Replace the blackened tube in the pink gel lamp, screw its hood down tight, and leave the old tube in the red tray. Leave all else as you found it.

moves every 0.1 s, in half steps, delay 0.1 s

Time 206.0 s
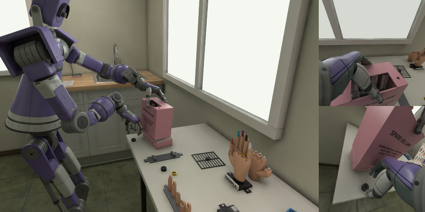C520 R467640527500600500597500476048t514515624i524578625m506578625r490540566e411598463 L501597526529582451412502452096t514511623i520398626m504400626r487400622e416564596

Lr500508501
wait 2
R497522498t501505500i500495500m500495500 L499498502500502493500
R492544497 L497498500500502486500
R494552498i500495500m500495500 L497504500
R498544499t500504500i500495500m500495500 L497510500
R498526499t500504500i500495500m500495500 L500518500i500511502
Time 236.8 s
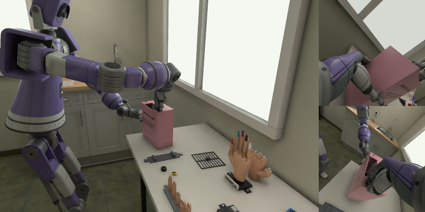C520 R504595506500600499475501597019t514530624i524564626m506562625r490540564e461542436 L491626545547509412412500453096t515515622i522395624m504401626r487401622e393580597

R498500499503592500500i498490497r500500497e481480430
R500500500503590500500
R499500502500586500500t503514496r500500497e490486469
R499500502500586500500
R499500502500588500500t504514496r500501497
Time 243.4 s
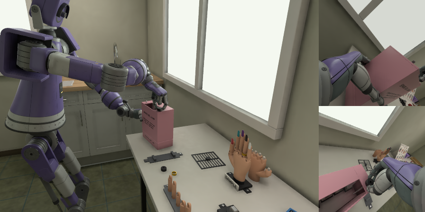C520 R504595505500600501588500452018t514529624i524563625m506562624r490543556e462543444 L491626545547509412412500453096t515515622i521394624m504402626r487401622e393580597

R502500501499486502500t500499500i501500500m500501500r500499500
R502502501500454500500t500499500i500501500m500501500e499486460
R500502500500420500500t501499500i500502500m500502500
R500500497499402502500t501499499i500504500m500502499 Lt498478504r500503500
R500500497499398502500t500497499i500505500m500504499e481482419
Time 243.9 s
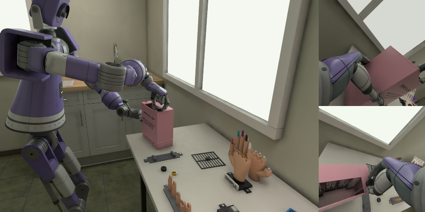C520 R504595506500600500599500489023t514526625i524565626m506564625r490542556e461541436 L491626545547509412412500453096t515515622i521394624m504402626r487401622e393580597

R500500500500396500500t500497499m500503500
R500500500502396501500t500498500i500503500m500503501r500499502
R501500498502404501500m500502501r500499505e489480460 Lr500504501
R501498498502412501500t501501501r500499505e498472479
R503498500502416501500i499500500r500499506
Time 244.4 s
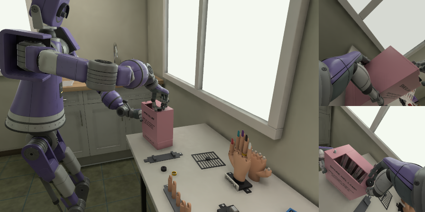C520 R504595505500600499572500570031t514523624i524570625m506568625r490541559e457537420 L491626545547509412412500453096t515515622i521394624m504402626r487401622e393580597

R503498500502420501500m500501500r500499505
R502498501502420501500r500499504
R500500500500416500500
R502500501500408500500r500500501
R500500503501404498500
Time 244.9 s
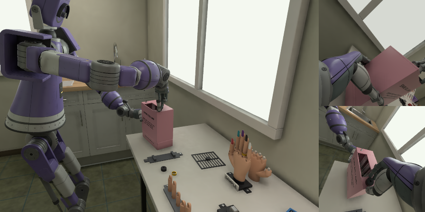C520 R504595505500600499506501600030t515525625i523570625m506569625r490540565e458537424 L491626545547509412412500453096t515515622i521394624m504402626r487401622e393580597

R499500502502402501500
R499500502500432500500
R499498502500468500500
hold
hold
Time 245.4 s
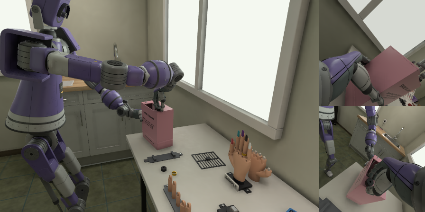C520 R504595506499600500451499587030t515525625i523570625m506569625r490540566e462540441 L491626545547509412412500453096t515515622i521395624m504402626r487401622e393580597

Rt500503500i500498500m500499501
R500502500500504500500t500506500i500495500m500496501e501492496
Ri500495500m500495500e500492493
R501500498500506500500t500505500i500495500m500494500 Lt500478504r501503500
R500500500500508500500t501500500i500499500m500494500
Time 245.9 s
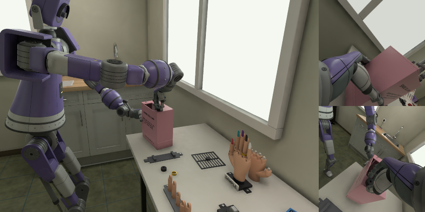C520 R504595505500600500453499588022t515529625i524566626m506565626r490540566e462539440 L491626545547509412412500453096t514515622i521395624m504402626r487401622e393580597

R500500500498514499500t501502499i500498499m500499499
R501500498498546499500t501508498i500496499m500498498
R501500498500578500500t501513497i499494499m500497498r500500497
R500500497501592498500i499494499m500496499
R500500500501594498500t502513496i499492498m500494498r500500497e481472433
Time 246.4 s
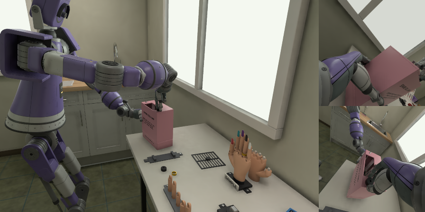C520 R504595505500600499492501600019t514531624i524565626m506563625r490540564e460539431 L491626545547509412412500453096t515515622i522395624m504402626r488401622e393580597

R499500502503588500500t503513496i499491497r500500497
R499500502502582501500
R499500502502582501500t503514496r500500497e495490487
R499500502502584501500r500501497
R500500503502584501500
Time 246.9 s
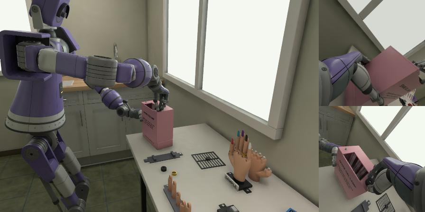C520 R504595505500600500563500578018t513531624i525564625m506562625r490540560e457533420 L491626545547509412412500453096t515515622i521395624m504402626r488401622e393580597

R500500503500590500500
R502498501498598499500t504515496i498493498r500501498
R503498502498600499500e520514565
R503498502500602500500
R503498502500604500500t505515495r500501499
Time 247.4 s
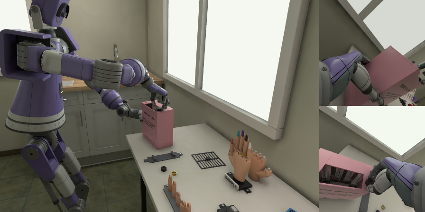C520 R504595505500600500600500507018t513530624i524564625m506562625r490542557e460537428 L491626545547509412412500453096t515515622i521394624m504402626r488401622e393580597

R502500501498598499500e514514588
R500500500497566500500
R500500500497528500500
hold
hold
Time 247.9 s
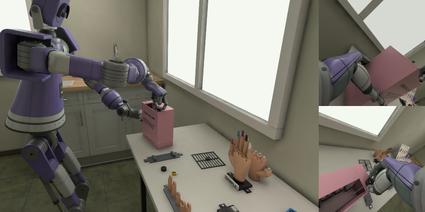C520 R504595506500600501588500452018t514530624i524564625m506562625r490543556e462540444 L491626545547509412412500453096t516515622i521394624m504402626r488401622e393580597

R503500500499498502500t504512497i499494499m500497499
R503500500499488502500t501505499i500498499m500499499
R503500500499456502500t500499500i500501500m500501500
R501500498499422502500t500499500
R501500498500404500500t500499500i500502500m500502500e487482418
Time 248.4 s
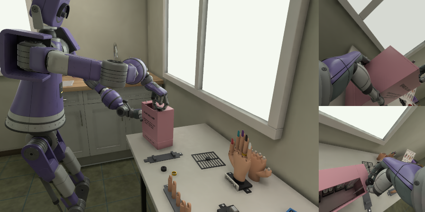C520 R504595506500600500596500472021t514528624i524565625m506562625r490543556e462539441 L491626545547509412412500453096t516515622i521394624m504402626r488401622e393580597

R501500498500400500500t500499500i500503500m500502500 Lt499478504i499522505r499504501
R500502497499398502500t499497499i500504500m500504500
R500502497499400502500i500502500e481482443
R501500498502408501500m500503500r500499502
R501498498502414501500t501499500m500502500r500499505e493476478
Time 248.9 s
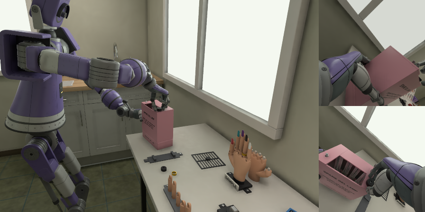C520 R503595505500600499583500556029t514525624i524569625m506567625r490543556e458535423 L491626545547509412412500453096t515515622i521395624m504402626r487402622e393580597

R502500497502418501500m500502500r500499505
R504498498502422501500r500499506
R503500500502424501500r500499505
R502500501500418500500r500499504
R500502500500410500500 Lt499478504r500503500
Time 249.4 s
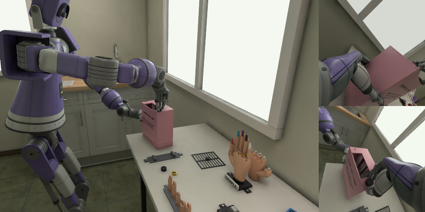C520 R504595505500600500526500597030t515524624i524569625m506569625r490541564e458534421 L491626545547509412412500453096t515515622i521395624m504402626r487402622e393580597

R499500502500404500500r500500501
R499500502500406500500r500500501
R499498502501432498500e517500570
hold
R501500498498494499500
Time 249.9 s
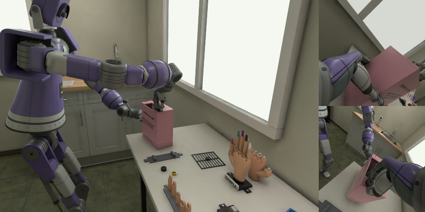C520 R504595506500600501456499590030t515524624i524569625m506569625r490540566e462539438 L491626545547509412412500453096t515515622i521395625m504402626r487401622e393580597

hold
hold
R500500500500502500500i500499500m500499500
R500500500500504500500t500504500i500495500m500496500
R500500500500506500500
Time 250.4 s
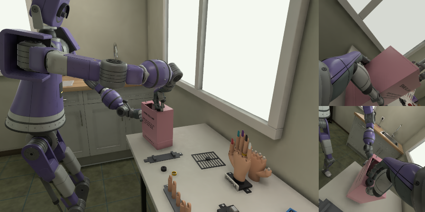C520 R504595505500600500456500590030t515524624i524568625m506569625r490540566e462539439 L491626545547509412412500453096t515515622i521395624m504402626r487401622e393580597

R500500500500506500500i500495500m500496500
R501500498500506500500t500503501i500501500m500496501
R501500498500514500500t500503501m500496501
R501502498500546500500t500504500m500495500
R501502498500578500500t500502499i499498499m500498499e482486424
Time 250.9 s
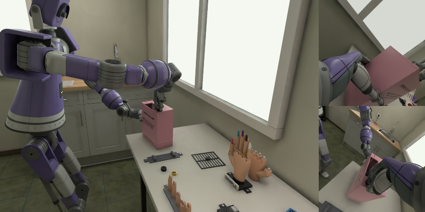C520 R504595506500600500466500594022t515529625i524567626m506563626r490540566e462539437 L491626545547509412412500453096t515515622i521395625m504402626r487401622e393580597

R498500499500590500500t501507498i499495499m500497498r500500499
R498498499500588500500t502511496i499493498m500495497r500500497
R499498502503582500500t503514496i499492498m500493497
R499498502503578500500r500500497
R497498500502574501500r500500497
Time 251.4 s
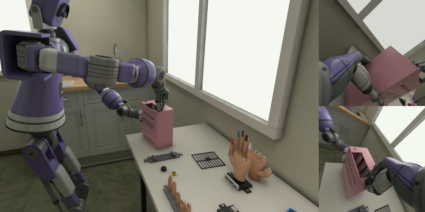C520 R504595505500600500539500592018t514531624i524565625m506561625r490540563e458533421 L491626545547509412412500453096t515515622i521395624m504402626r487401622e393580597

R498498503500580500500 Lr501504501
R499498504500586500500r500500497
R500498503501590498500
R500498503501596498500m499496498r500501497
R502498504498600499500 Lr500503500
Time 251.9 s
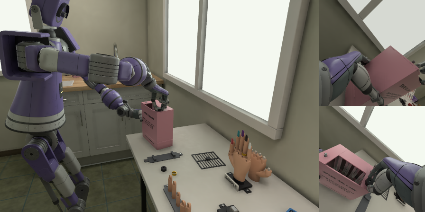C520 R503595505500600500591500541017t514530624i524565625m506561625r490540559e458532422 L491626545547509412412500453096t515515622i521395624m504402626r488401622e393580597

R502498504498602499500
R502498504498602499500t505514496r500501498e520514587
R502498501500600500500
R502498501497578500500
R500498500497540500500
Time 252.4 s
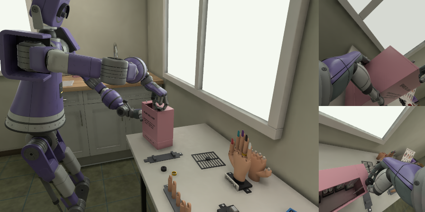C520 R504595505500600501590500456017t513530624i524565625m505561624r490542556e463537441 L491626545547509412412500453096t515515622i521395624m504402626r487401622e393580597

hold
hold
Rr500501500
R502500501499496502500t502506498i500497499m500498499
R502500501499486502500t500499500i500501500m500501500r500499500 Lt497478504r501504501
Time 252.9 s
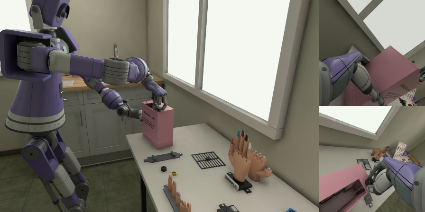C520 R503595505500600500585500448017t514530624i524565625m505561624r490543556e463538445 L491626545547509412412500453096t516515622i521395624m504402626r487402622e393580597

R503500500500454500500r500499500e498486462
R503500500500422500500t500499500i500502500m500502500
R501500498499404502500t501499500i500503500m500502500 Li500521504r500503500
R500500497499402502500t500499500i500504500m500503500e483484420
R500500497500400500500i500502500m500503500
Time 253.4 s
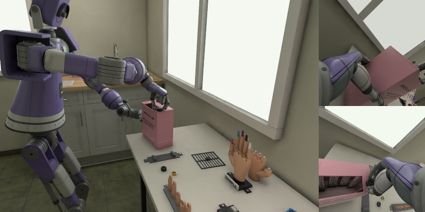C520 R504595506500600500600500502025t514526624i524567625m505563625r490542556e462535434 L491626545547509412412500453096t514516622i522394624m504402626r488402622e393580597

R500500497502402501500t499499499
R500502497500408503500i500499500
R501500498500412500500t501499500m500503500r500499504e494472477
R502498501500416500500i500500501r500499505
R503498500502422501500m501503501r500499507
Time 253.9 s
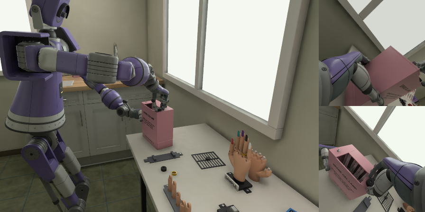C520 R503595505500600499566500575028t514525624i524568625m505567625r490541558e458531420 L491626545547509412412500453096t514516621i522394624m504402626r488402622e393580597

R503498500502424501500i500501500r500499506
R503500500500424500500
R500500500500420500500
R499500502500412500500r500500501 Lt499478504i499523505
R499500502500406500500r500500501
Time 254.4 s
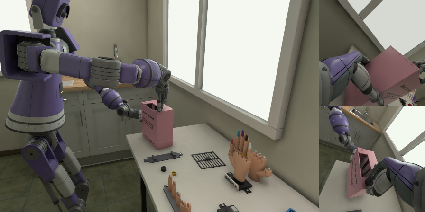C520 R504595505500600499502501600030t514524624i524569625m506569626r490540565e459535424 L491626545547509412412500453096t514516621i522394624m504402626r488402622e393580597

R499500502503424500500
R499500502503458500500
hold
hold
hold
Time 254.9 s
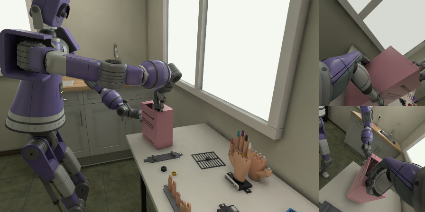C520 R504595505500600501460499592030t514524624i524569625m506569626r490540566e462539437 L491626545547509412412500453096t515516621i522395625m504402626r488402622e393580597

R500500500498502499500t501505500i500495500m500494500
R501500498498504499500
R501500498500504500500i500495500m500494500 Lt500478504i499521504
R500500500500506500500t500504500i500499500m500494500
R498500499500508500500t500499500m500499500
R500500497500514500500t500505499i499497499m500498498r500500499
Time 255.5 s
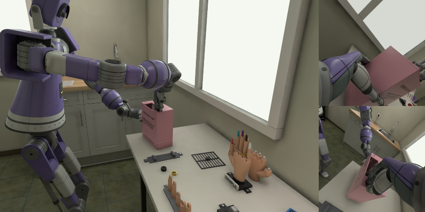C520 R504595505500600500463500593021t515529624i524566626m506563626r490540566e462539436 L491626545547509412412500453096t515516621i521394624m504402626r488402622e393580597

R501502498499544502500t501510497i499494498m500496497r500500497
R501500498499578502500e484480432
R501498498500588500500t502510497m499495498r500500497
R500498500501586498500t502511497i499494499m499494498r500500497
R500500500501578498500t502512497i499493499m499493498
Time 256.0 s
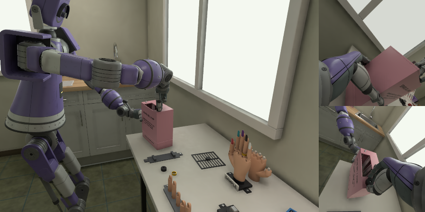C520 R504595505500600499509501600019t515530624i524565625m506563625r490540563e459535424 L491626545547509412412500453096t515516621i521394624m504402626r488402622e393580597

R499498502503578500500m500494498r500500497
R499500502502576501500i499493498r500501497
R499500502500580500500
R502500501500588500500
R502500501500594500500t502513496r500501498
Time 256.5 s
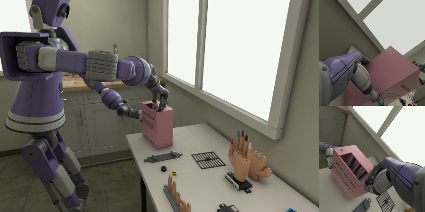C520 R503595505500600500571500571018t515530624i524564625m506562625r490541558e458530420 L491626545547509412412500453096t515516621i521394624m504402626r488402622e393580597

R502500501500600500500
R502498501498600499500
R502500501498600499500t503514496i499495498r500501499e520514580
R502500501498602499500
R502498501499604502500
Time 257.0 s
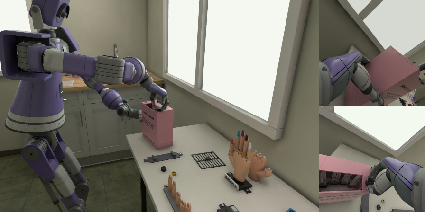C520 R503595505500600501600500493019t514529624i524563625m506562625r490542556e462534433 L491626545547509412412500453096t515516622i521394624m504402626r488402622e393580597

R500500500499578502500
R500500500497538500500
hold
hold
hold
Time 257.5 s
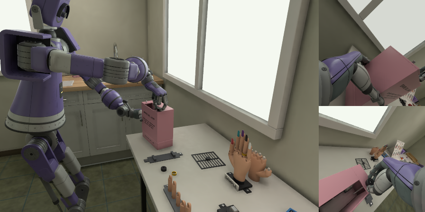C520 R504595505500600500583500444019t514529624i524563625m506562625r490543556e463538447 L491626545547509412412500453096t515516622i521394624m504402626r488402622e393580597

Rt504513496m500495498
R500500500499496502500t502506498i499498499m500498499
R500500500499488502500t500499500i500501500m500501500
R501500498500456500500e499484460
R501500498500422500500t500499500i500502500m500502500
R501500498499402502500t500499500i500503500m500502500
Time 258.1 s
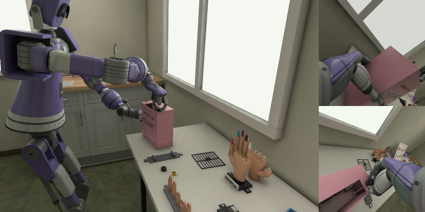C520 R504595505501600500589500455022t514527624i524564625m506563625r490543556e463537444 L491626545547509412412500453096t515516622i521394624m504402626r488402622e393580597

R500502497499398502500t499498500i500504500m500503500e484484415
R498500499500398503500t499498500i500501500m500503500
R498500499502400501500
R501500498502404501500t500499500i500500501m500503500r500499503e483484451
R501502498500408500500t501500500i500501500r500499505e491472471
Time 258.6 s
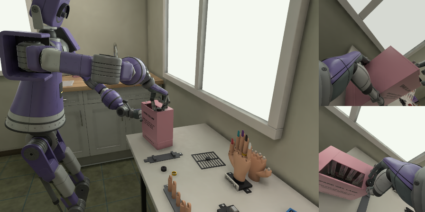C520 R503595505500600500592500540028t514524624i524567625m506567625r490543556e459533424 L491626545547509412412500453096t515516622i521394624m504402626r488402622e393580597

R501500498500418500500i500502500r500499505
R503500500502424501500t501500500r500499506
R503498500502426501500r500499505
R502498501502426501500r500499504e503538517
R500500500500420500500e504556529
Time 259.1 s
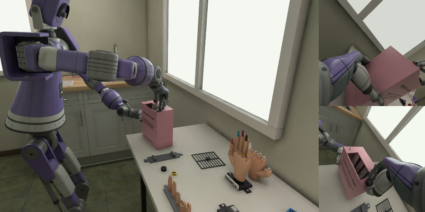C520 R504595505500600499541501591030t515524624i524569625m506569625r490541564e458530421 L491626545547509412412500453096t515516622i521394624m504402626r488402622e393580597

R500502500500414500500
R500502500500408500500
R499498502500420500500
R499498502502454501500
R500500500500484500500
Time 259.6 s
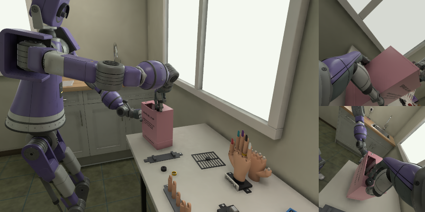C520 R504595505500600500469500595030t515524624i524569625m506569625r490540566e461540434 L491626545547509412412500453096t515516622i521394624m504402626r488402622e393580597

hold
hold
R500500500498504499500t500505500i500496500m500495500
hold
R500500500500504500500m500495500
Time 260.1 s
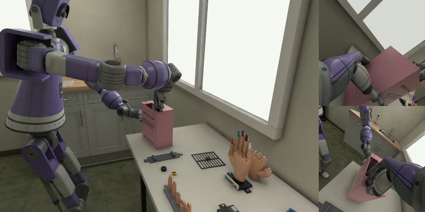C520 R504595505500600500463500593029t515525624i524568625m506568625r490540566e461540436 L491626545547509412412500453096t515516622i521394624m504402626r488402622e393580597

R500500500500506500500t500504500i500496500m500495500
R501500498500508500500t500504500i500501500m500495500
R501502498500514500500t501503499i499499500m500498499
R501502498500546500500t501510497i499496499m500495497r500500498
R500502497500578500500t502513496i499493498m500494497r500500497e485482428
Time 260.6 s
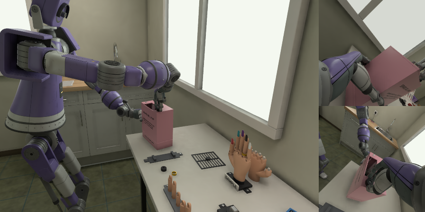C520 R504595505500600500470500595021t515529625i524566625m506563626r490540566e461540434 L491626545547509412412500453096t515516622i521394624m504402626r488402622e393580597

R498500499501588498500t502513496i499493498
R497498500501584498500t502514496i498492498m499494498r500500497
R499498502500578500500t503515495i498491497m499493497r500500497
R499498502502580501500t504517495e494482481
R499500502502580501500t504518494i499490497m500492497r500501497
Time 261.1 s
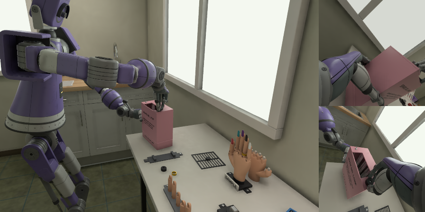C520 R504595505500600499538501592017t513531624i524565625m506561625r490540561e458533420 L491626545547509412412500453096t515516622i521394624m504402626r488402622e393580597

R502500501501584498500t506518494
R502498501500590500500
R502498501500600500500t509518495r500501498
R503498502500600500500
R502498504498602499500t511518494m500495498r500501498e522514574
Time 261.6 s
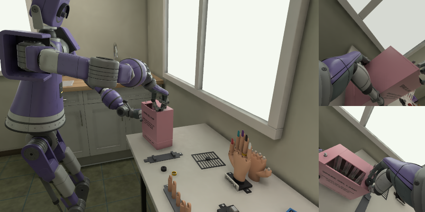C520 R503595505499600500592501540014t509532623i524563625m506559624r490541558e458535423 L491626545547509412412500453096t515516622i521394624m504402626r488402622e393580597

R501498506498602499500
R498500506498602499500t513516495i498490497m500499500r500501499 Lt498478504i500523505m500508500r499503501
R498500506500600500500e511516596
R498500506500570500500
R498498506497534500500t515514495i497489496
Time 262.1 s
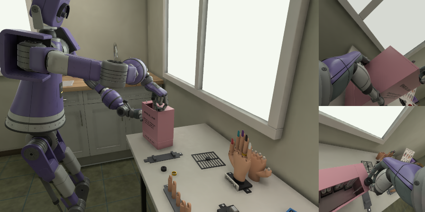C520 R504595504500600501589500455010t509536622i525564625m506556623r490543556e462540442 L491626545547509412412500453096t515516622i521395624m504402626r487402622e393580597

Rt514510496i497488496m500498498
Lr500502500
Rt511507498i498489497m500499499
R503500510502498501500t504503500i500496499m500500501
R509500511t499500500i500501500m500502501
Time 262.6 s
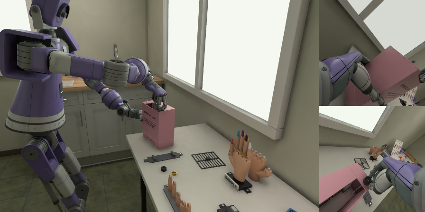C520 R504595504501600500582499442006t511538622i523564625m506554621r490543556e463540447 L491626545548509413412500452096t516515622i521395625m504402626r487402622e393580597

R508500510500496503500t500499500i500501500m500503501
R503500510499496502500t502498500i500502500m500503501
R498500506500494500500t502497500i500500499m500503500 Lt498478504i500519504r501503500
R498500506502488501500t503495500i500502499m500505500
R498500503500462503500t504488502i500506500m500513501r500498505
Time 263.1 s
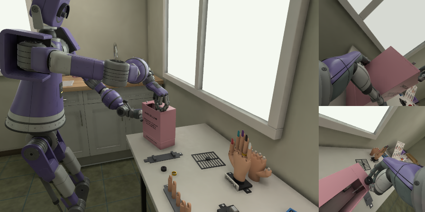C520 R505595505501600500584499445014t510535622i524570625m506558623r490543556e463540447 L491626545547509412412500452096t514515622i522397625m504402626r487402622e393580597

R499498504499430502500t504488502i500507500m501516502r500497506
R499498502499410502500m501515502r500498508e491480423
R498500499500408500500t502496501i500501500m501507501
R500500497500438500500i500497501m500499501r500500504
R500502497500470500500i500495500m500496500
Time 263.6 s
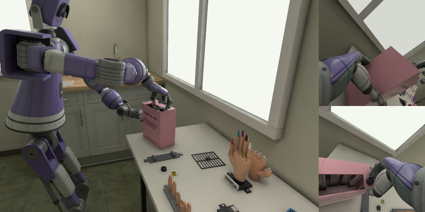C520 R505595506501600500600499506039t514523624i524576625m507576625r490540564e461537433 L491626545547509412412500453096t514515622i522397625m504402626r488402622e393580597

hold
Rm500498500
Ri500499500
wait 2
R498500499 Lt499478504m500508500r500504501
hold
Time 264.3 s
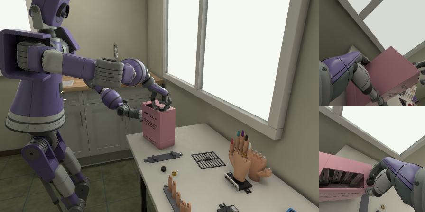C520 R505595506501600500599499512035t515522624i524571625m506572625r490540566e460537430 L491626545547509412412500453096t514516622i522397625m504402626r488402622e393580597

hold
Li499517504r500502500
hold
R503500500t500504500i500496500m500495500
R507500500
R510500500502502501500t500504500i500495500m500495500
Rt500504500i500495500m500495500
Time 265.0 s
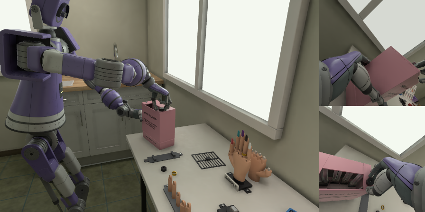C520 R506595506500600500599500512027t515526624i524568625m506567625r490540566e460537430 L491626545547509412412500453096t515515622i521398626m504402626r488402622e393580597

R503500500500504500500t500504500i500495500m500495500
R500500500t500504500i500495500m500495500
R500500500500506500500t500499500i500499500m500494500
R500500500500508500500t501507498i499497499m500497498
R500500500500516500500t502518495i499492497m499493496r500500497 Lt500478504i499515503r500504501
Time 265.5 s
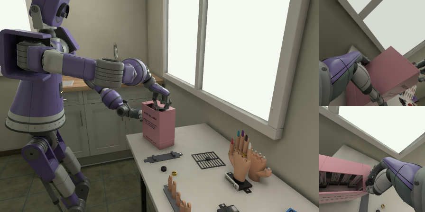C520 R506595506500600500600500508022t515527625i524564626m507562626r490540566e460537430 L491626545547509412412500453096t515515622i521398626m504402626r488402622e393580597

R500500500500532500500t502522493i499491497m499492495e508500527
R500500500500548500500t502519495m499493497r500500497
R500500500500556500500m500493497r500500497 Lm500509500r500503500
R500500500499556502500t505519495i498491498m500491497
R501500498497554500500t508521493i498491497m500490496r500500497
